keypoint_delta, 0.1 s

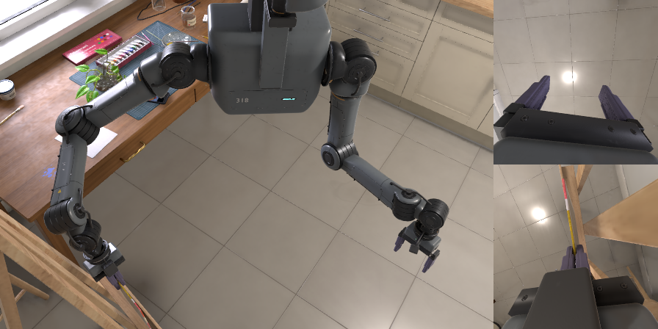R -332 1210 526, 26 94 -20, -71 5 -70, 7. L 571 1252 643, -1 99 -16, -66 11 74, 94. Base. Camera 1344, 3 78 63, 100 -3 0

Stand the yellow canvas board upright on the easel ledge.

R497502496495500495504500505 L500500500 B500500500
